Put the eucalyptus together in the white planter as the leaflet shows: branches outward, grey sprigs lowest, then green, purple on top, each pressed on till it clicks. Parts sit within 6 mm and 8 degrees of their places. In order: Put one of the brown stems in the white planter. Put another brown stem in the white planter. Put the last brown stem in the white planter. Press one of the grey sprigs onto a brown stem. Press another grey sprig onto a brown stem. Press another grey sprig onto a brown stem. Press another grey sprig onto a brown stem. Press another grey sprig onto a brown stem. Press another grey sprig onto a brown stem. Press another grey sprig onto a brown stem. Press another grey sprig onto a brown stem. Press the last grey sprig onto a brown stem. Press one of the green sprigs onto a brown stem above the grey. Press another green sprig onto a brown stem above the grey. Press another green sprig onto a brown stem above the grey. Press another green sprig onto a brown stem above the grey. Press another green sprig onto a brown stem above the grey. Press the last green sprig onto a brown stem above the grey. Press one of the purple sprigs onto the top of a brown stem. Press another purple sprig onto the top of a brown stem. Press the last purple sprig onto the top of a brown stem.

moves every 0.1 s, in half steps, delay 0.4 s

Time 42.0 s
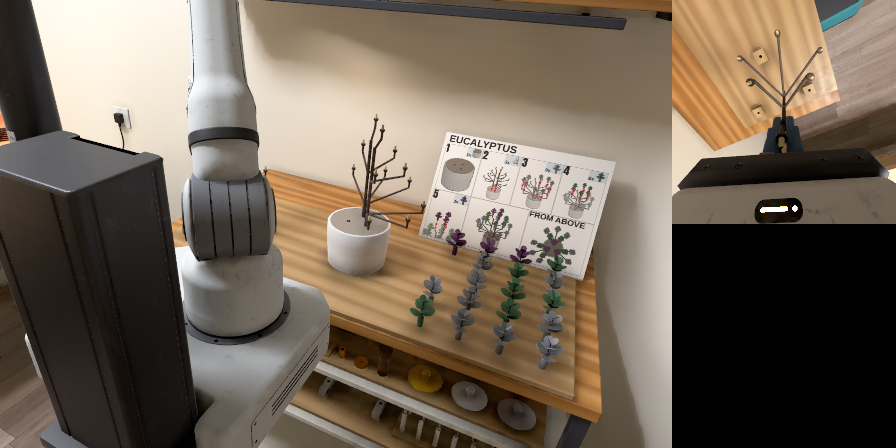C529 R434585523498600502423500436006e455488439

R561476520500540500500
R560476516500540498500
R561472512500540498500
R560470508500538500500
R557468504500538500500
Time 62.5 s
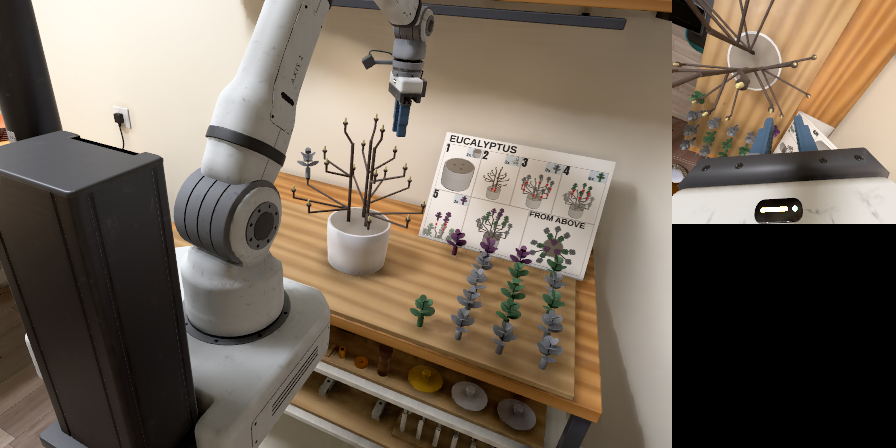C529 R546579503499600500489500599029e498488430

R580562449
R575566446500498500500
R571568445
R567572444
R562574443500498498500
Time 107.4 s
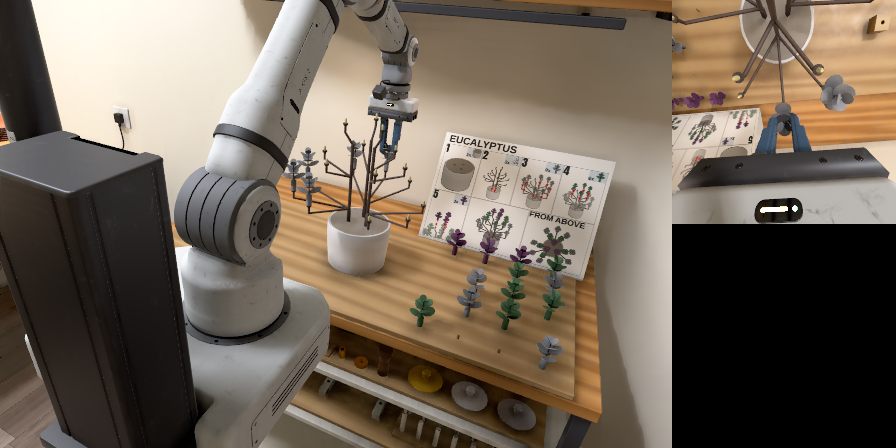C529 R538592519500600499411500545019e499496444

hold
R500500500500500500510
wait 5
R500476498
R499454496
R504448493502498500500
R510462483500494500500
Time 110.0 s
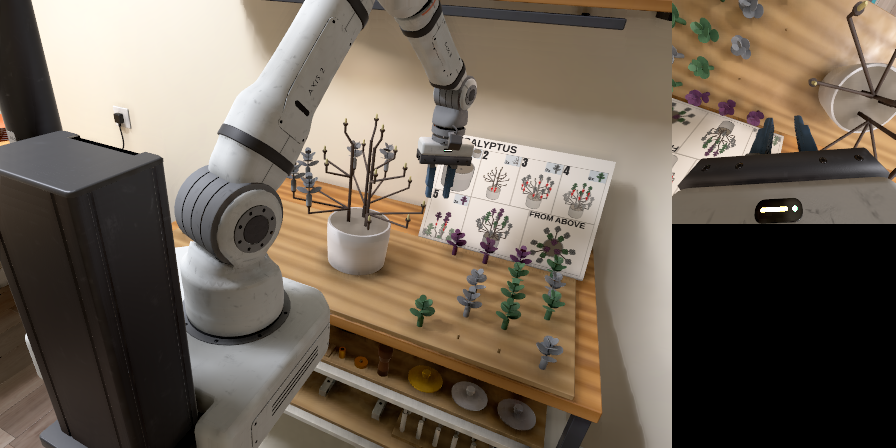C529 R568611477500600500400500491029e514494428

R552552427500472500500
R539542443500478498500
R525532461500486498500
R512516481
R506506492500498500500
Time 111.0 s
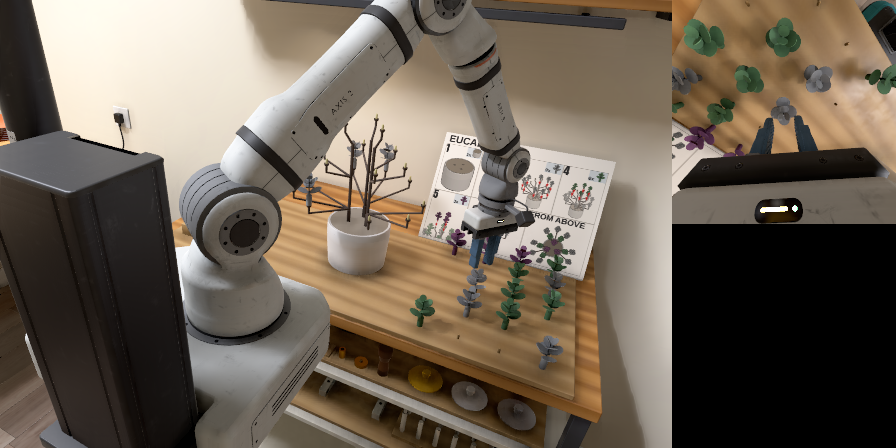C529 R585631452500600500408500460029e531503421

R500518500
R500530500
R500534500
R500530500
R500520500
R500510500
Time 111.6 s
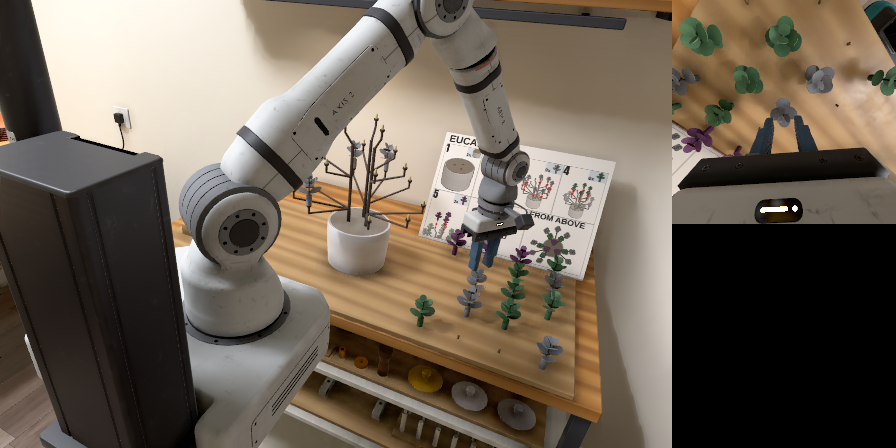C529 R585634452500600500408500460029e533505422

R500504500
hold
R500500500500500500471
hold
hold
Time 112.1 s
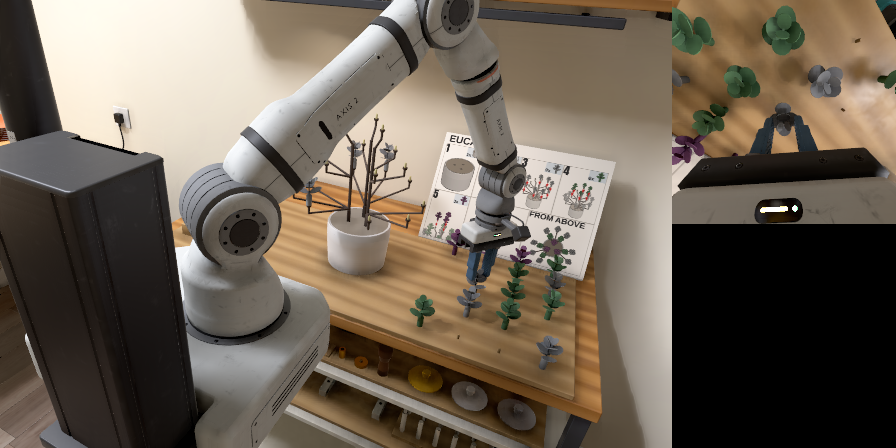C529 R585639452500600500408500460029e535508423

hold
hold
hold
hold
hold
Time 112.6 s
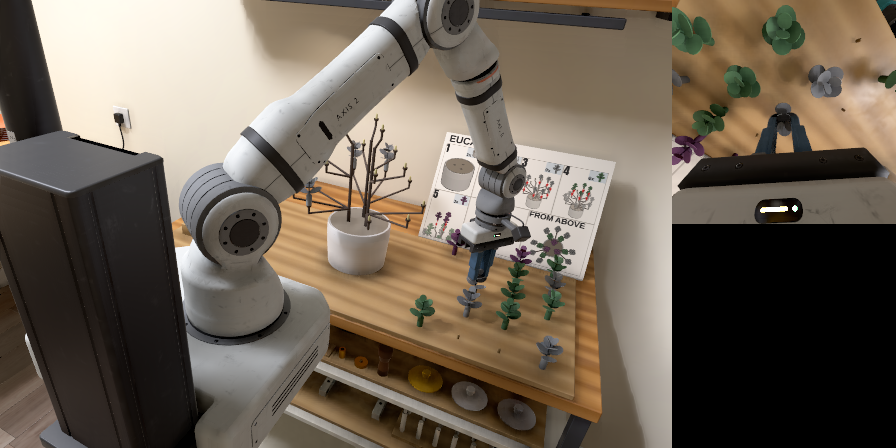C529 R585639452500600500408500460019e535508423

R500488498
R500472498
R495446497
R486426495498498500500
R471410491
R455404484500496500500
R441406480500496500500
R433412479500494500500
R425418481499494502500
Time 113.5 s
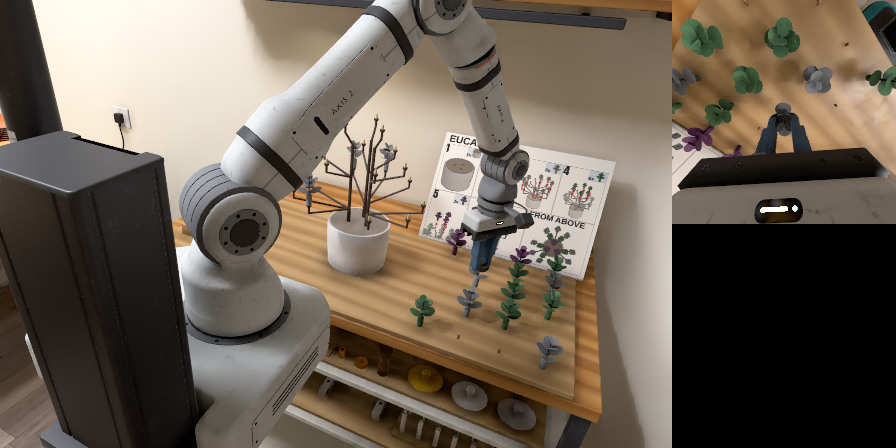C529 R584628451500600499409500459019e527499419

R420424483500494502500
R414428484500494502500
R408434488500494502500
R404440495499492502500
R401446500500492500500
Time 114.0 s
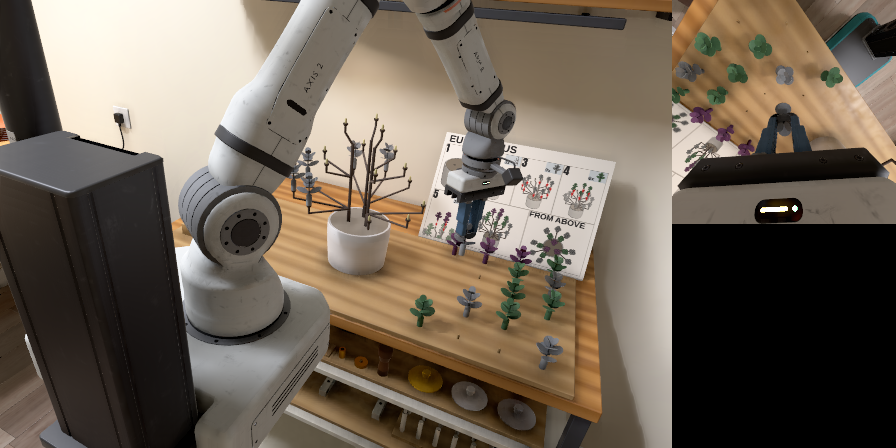C529 R568605447501600499410500456019e507483409

R398456505500492500500
R395464509500492502500
R399476515499492502500
R408488519500494502500
R432502515500496502500
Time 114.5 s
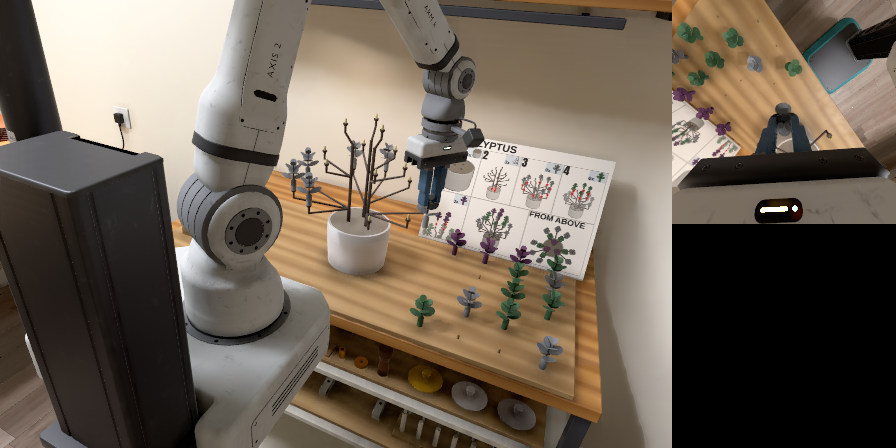C529 R545590444501600500413501450019e483474398

R457512511
R481512507500498502500
hold
hold
hold
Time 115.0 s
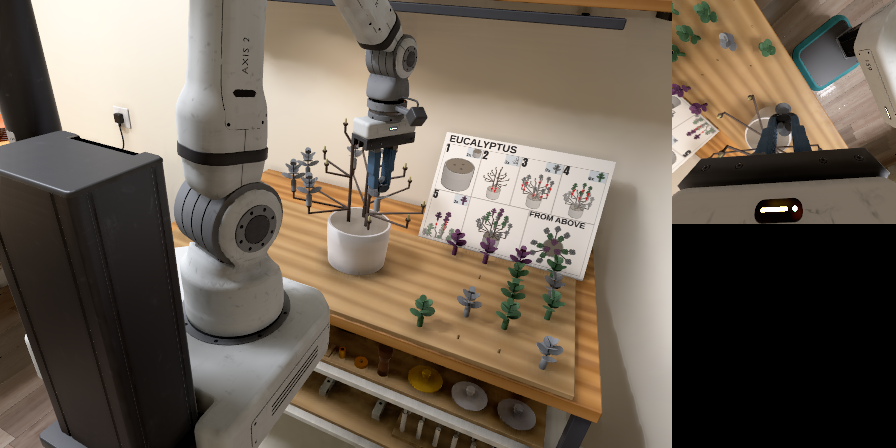C529 R523586447501600500416500446019e473472392

hold
R502500501
R506502500
R506506500
R504510501
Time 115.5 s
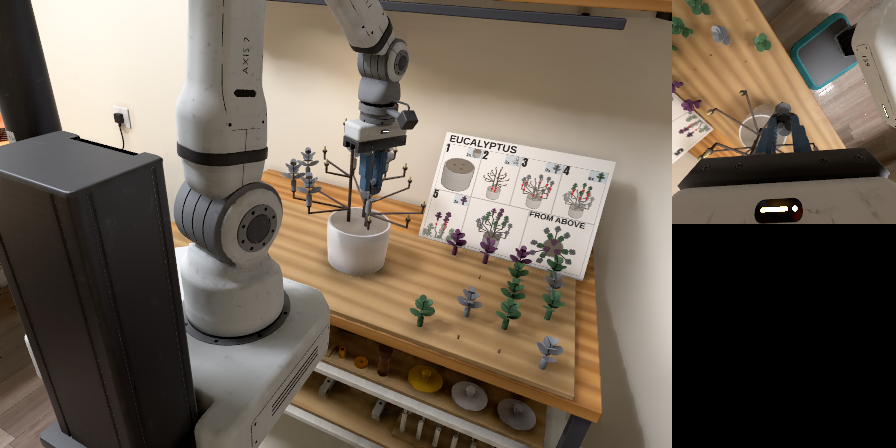C529 R521587448500600500416500445019e473472392

R500512500
R500512500
R500512500
R500512500
R500512500
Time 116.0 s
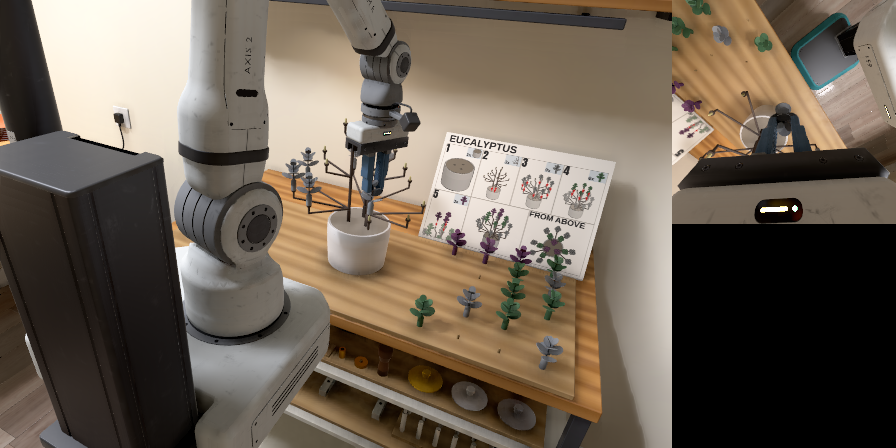C529 R522589448500600500416500445019e474472393

R500512500
R500512500
R500514502
R501518504
R500500502
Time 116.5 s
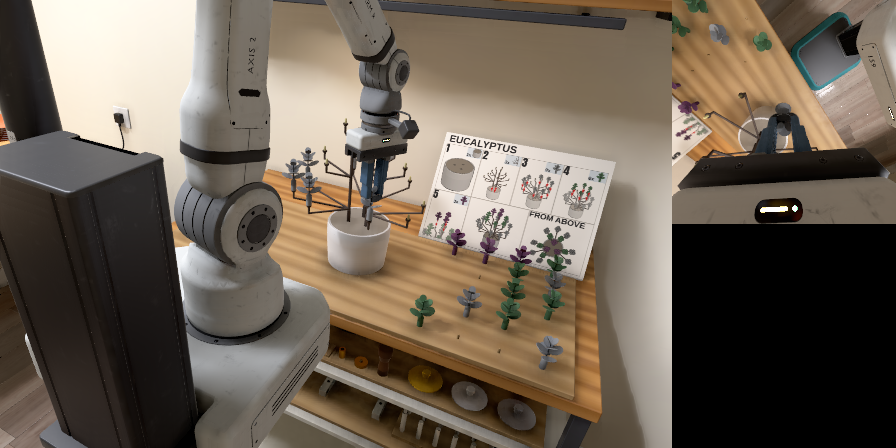C529 R522592448500600499416500445019e476472395

R501498504
hold
hold
hold
hold
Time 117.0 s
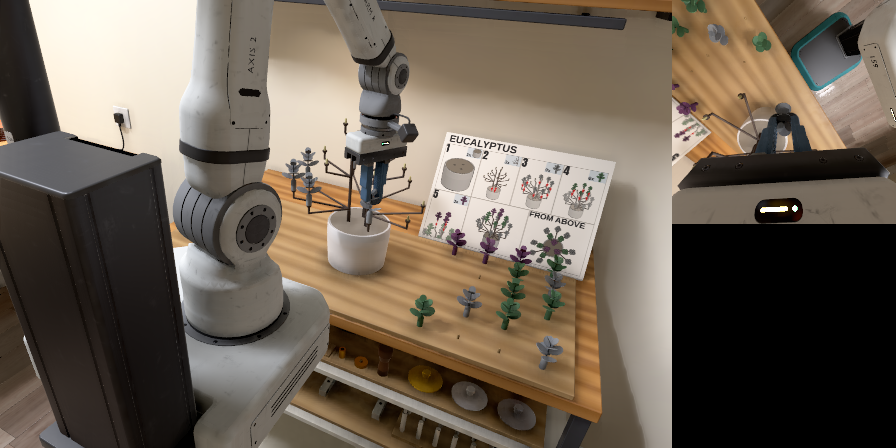C529 R522592448500600500416500445019e476472395

R500500500
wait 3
R500500500500500500510
hold
hold
R500500500
hold
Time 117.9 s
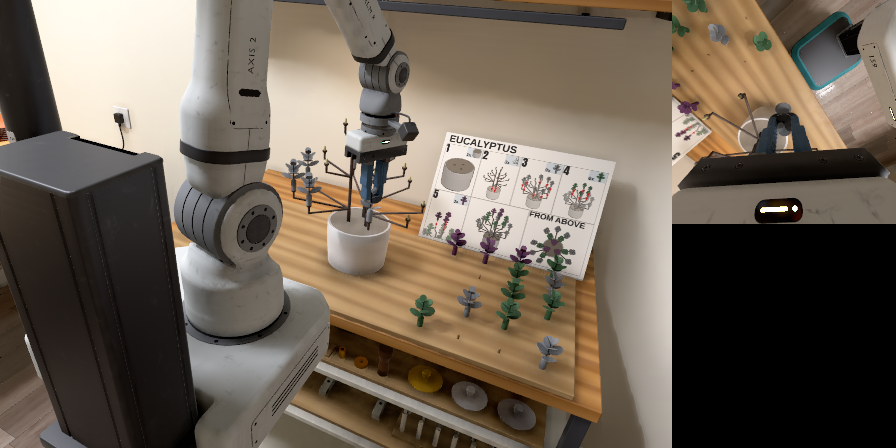C529 R522592448500600500416500445019e476472395

hold
R500476500
R502454500
R506448499500502500500
R515460492500504500500
R536480479500510500500
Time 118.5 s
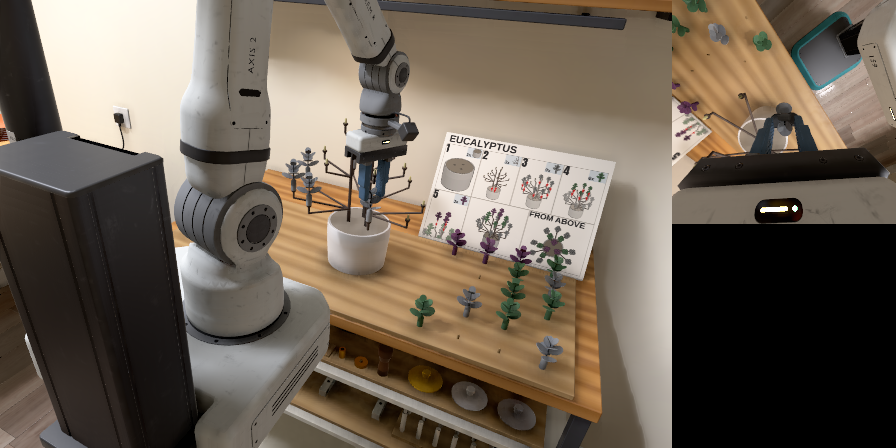C529 R522591448500600500416500445029e475472394

R559496465500516500500
R580512449498522500500
R591524444498524500500
R593538444498526500500
R589550445500526498500
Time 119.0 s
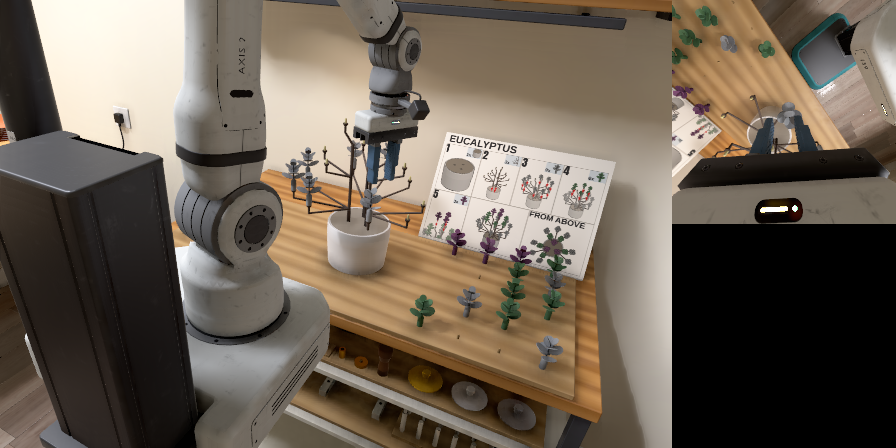C529 R529583444500600500413500451029e473472391

R588560447500524498500
R584566448500522498500
R584568448498522499500
R584568448498524499500
R585566450500524498500
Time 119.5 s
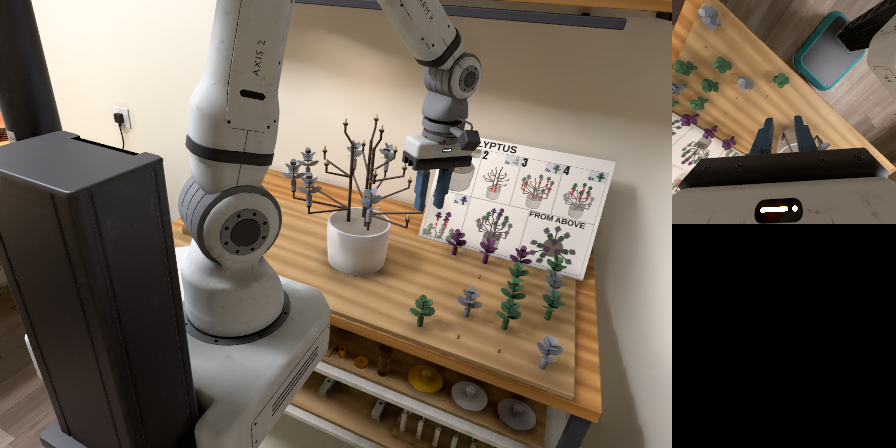C529 R551593431499600500405499470029e488474397

R584566448500524498500
R584564448500524498500
R586562448500524498500
R588562447500524498500
R588560447500524498500
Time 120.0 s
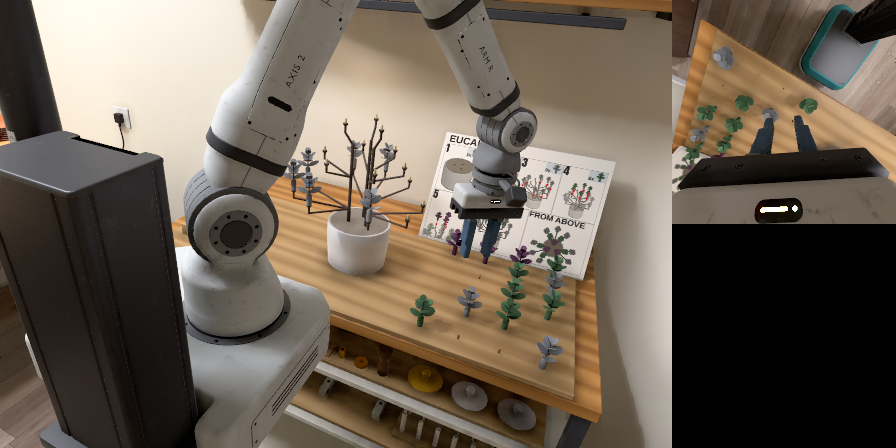C529 R572609418499600500401499490029e512483399

R584556448498522499500
R577550454498520499500
R559542465500516498500
R541532475500512498500
R521516486
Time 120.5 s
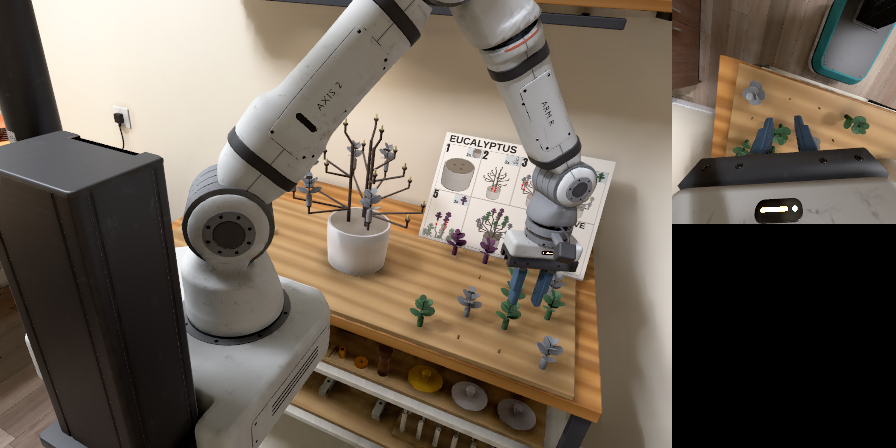C529 R594624405499600499401499511029e533496395

hold
hold
hold
hold
R500510502500502500500
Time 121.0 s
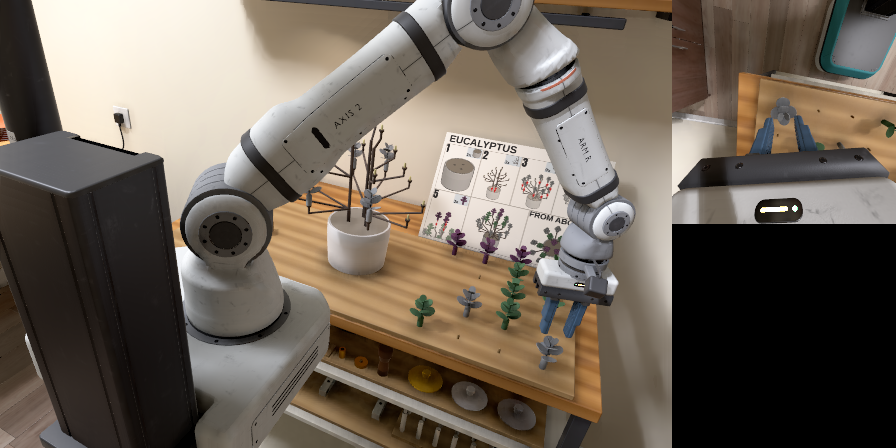C529 R603631400500600499402500519029e541504393

R500520500
R500532500
R500534500
R500530500
R500520500
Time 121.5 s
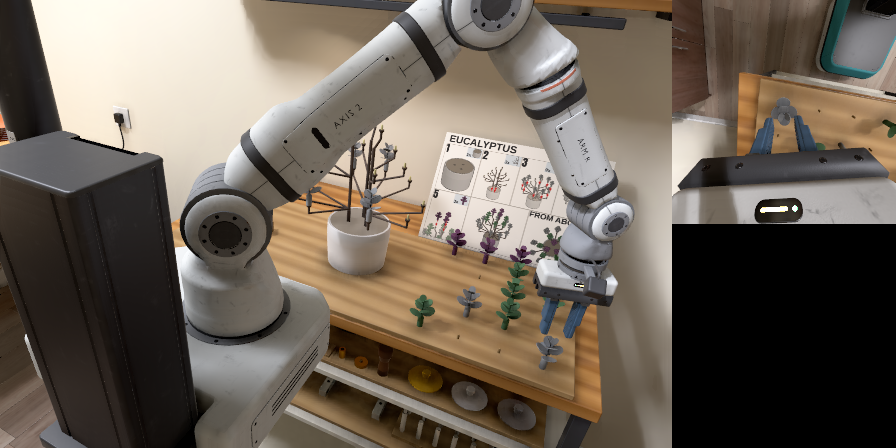C529 R603633400500600499402500520029e541505393

R500512500
hold
hold
R500500500500500500471
hold
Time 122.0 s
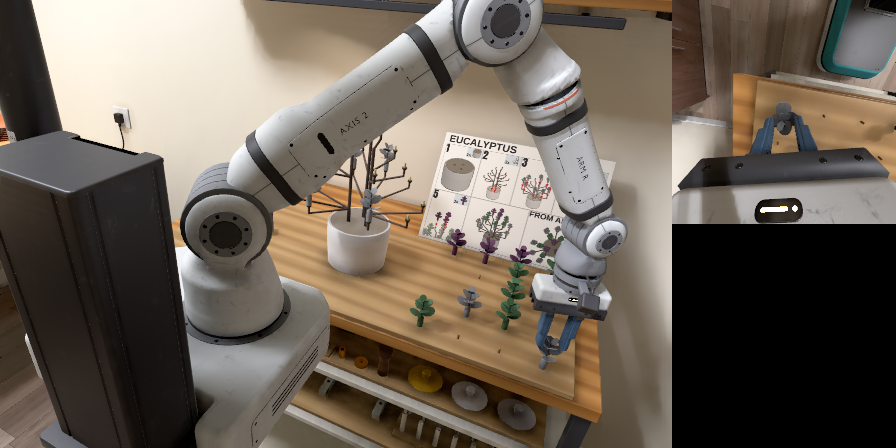C529 R603639400500600499402500520029e545508393

hold
hold
hold
hold
hold
hold
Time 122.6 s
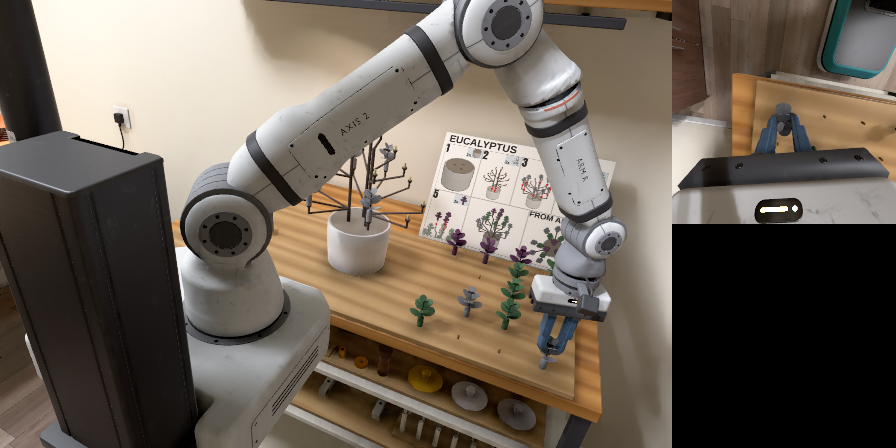C529 R603639400500600499402500520019e545508393

R500486500
R498472500
R494448510
R489432521
R478422545500502500500
R467424568500506500500
R458430587500506500500
R455438594500506502500
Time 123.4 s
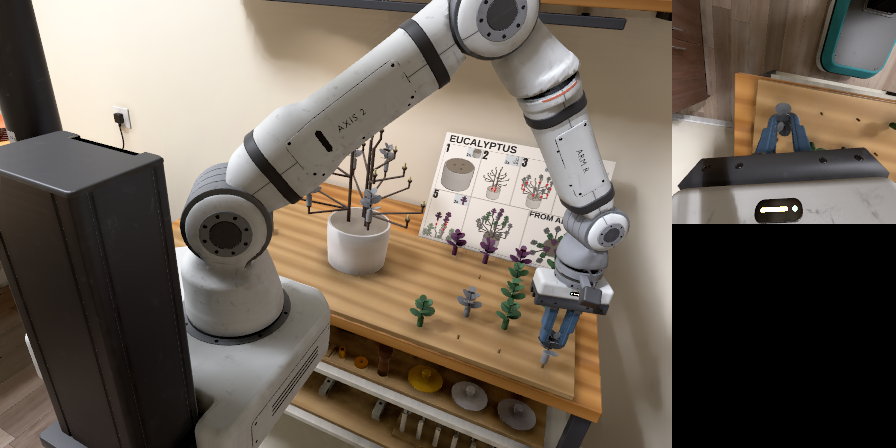C529 R603632401500600499402500520019e540503394

R452448596500506502500
R452452598502506501500
R451456603502506500500
R449458603500506500500
R449458603500508500500
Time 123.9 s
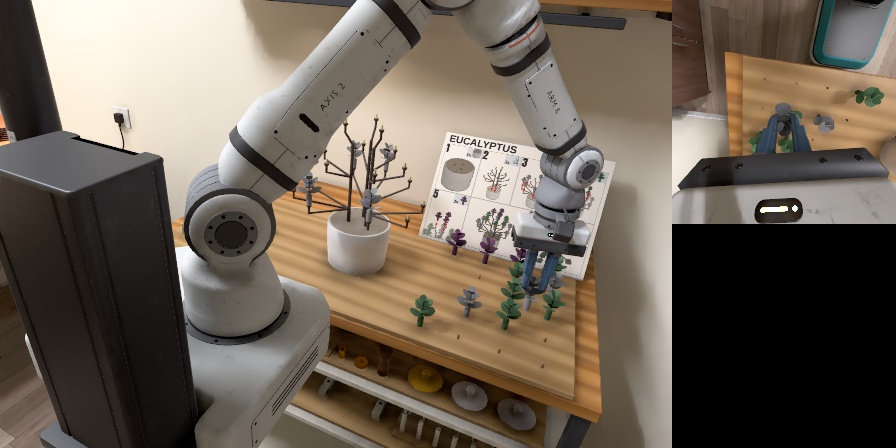C529 R593615419500600498403500524019e526492403

R451458603500508502500
R451458601502506501500
R451458601502506501500
R451456601502506500500
R451456601500506500500
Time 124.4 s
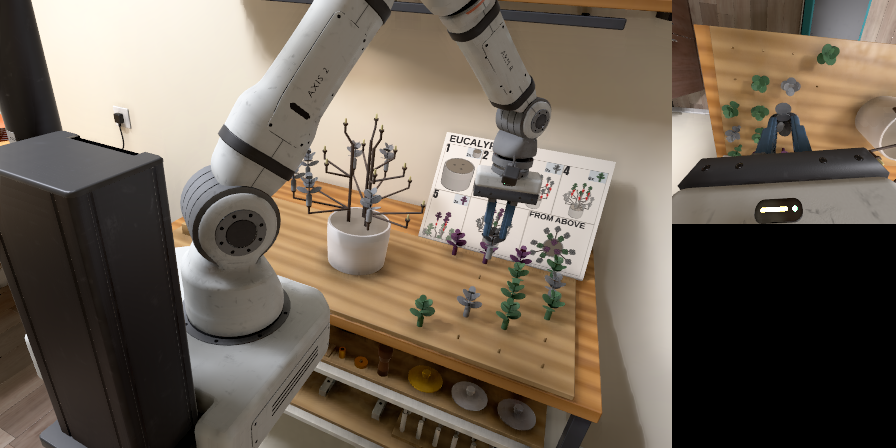C529 R580604445501600498405501530019e515487412

R451456601500506500500
R451458603500506502500
R449466603500508502500
R450474605500508502500
R451484601502506500500
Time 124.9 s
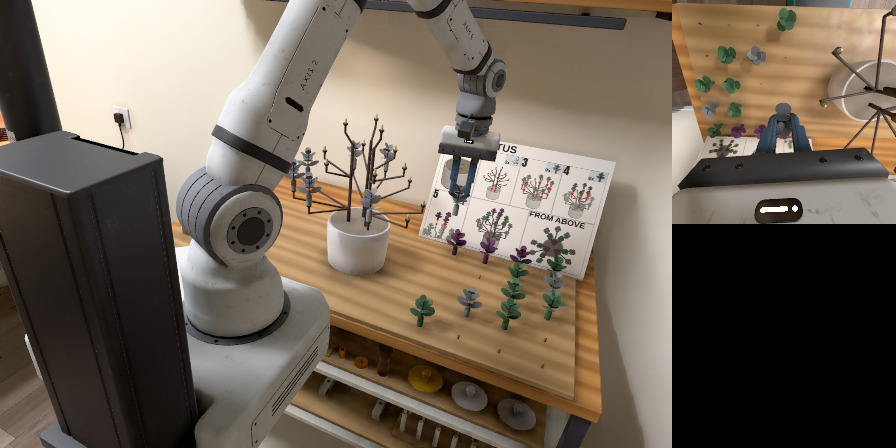C529 R568593470501600499406501535019e506486420

R457490593502506500500
R467502568
R480510544
R490510519
hold
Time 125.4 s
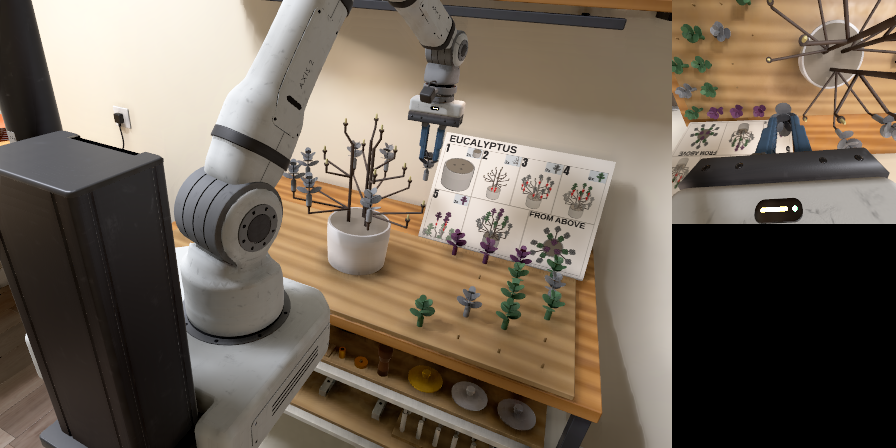C529 R555586496500600499409501541019e502489430

hold
hold
hold
R500502498
R499502496
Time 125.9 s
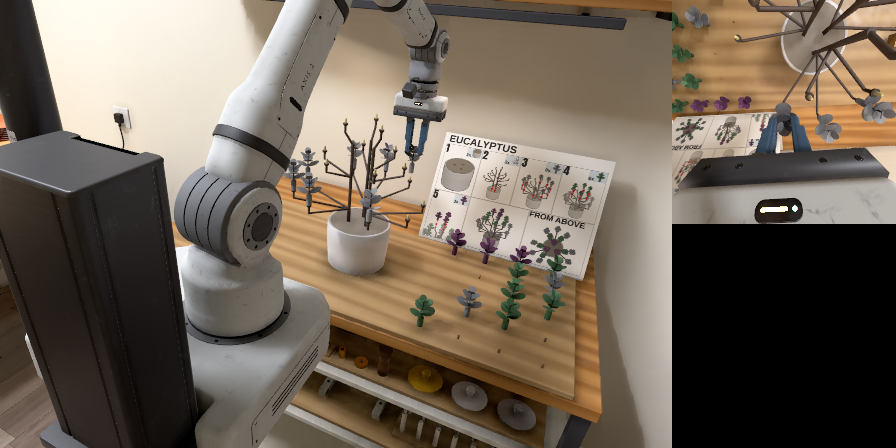C529 R551587504500600499409500542019e502491434

R499506496
R501508498
R500512498
R500512500
R500512500
R500512500
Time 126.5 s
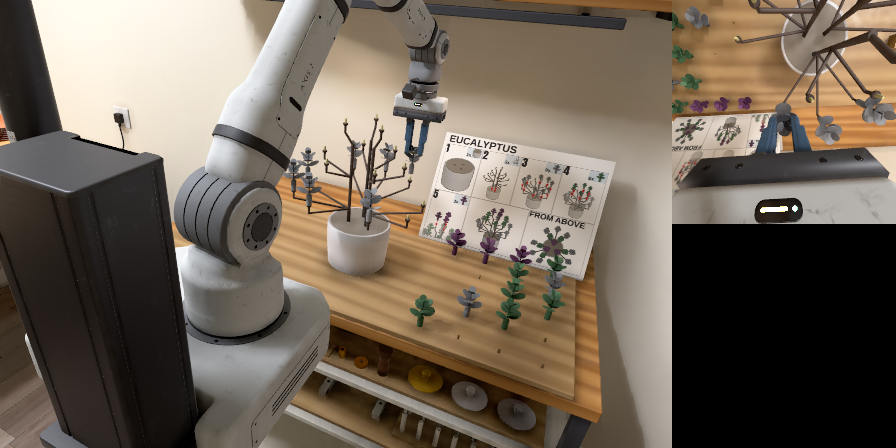C529 R551589503500600499409500542019e502491434

R500512500
R500512500
R500510500
R500512498
R498516499
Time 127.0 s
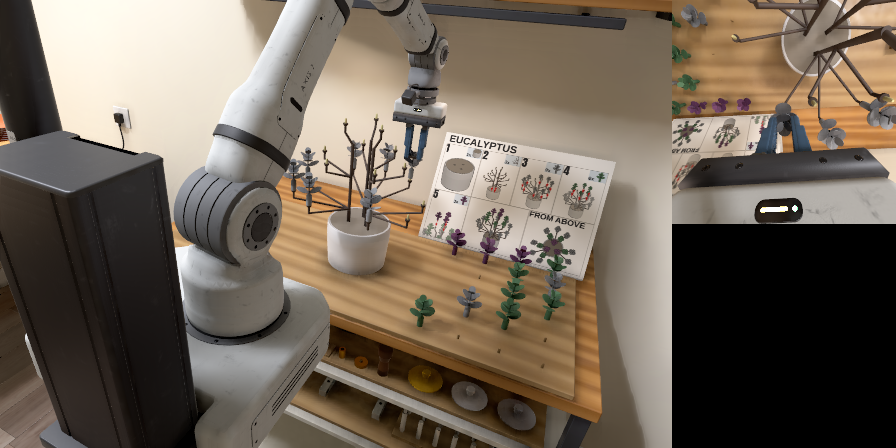C529 R551591503500600499409500542019e503492435

R498520499
R498522499
R500500500500500500500
R498498500
R498500500500500500500
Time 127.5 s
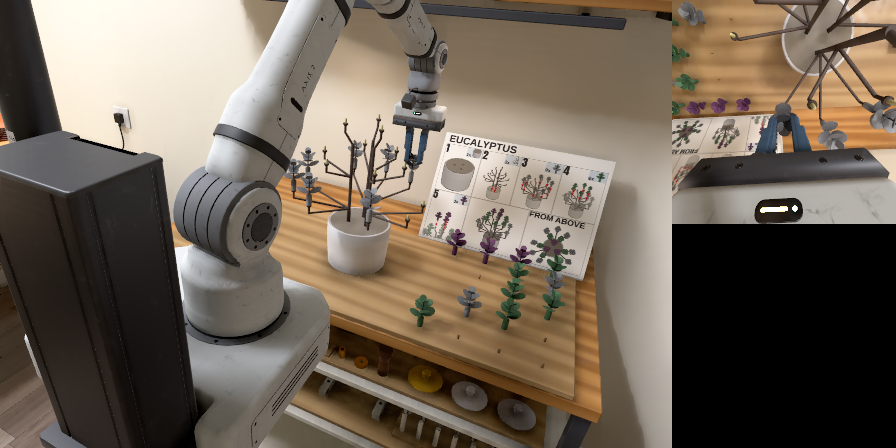C529 R551593503501600500409501542019e503492435

hold
R500502500
hold
R500500500
hold
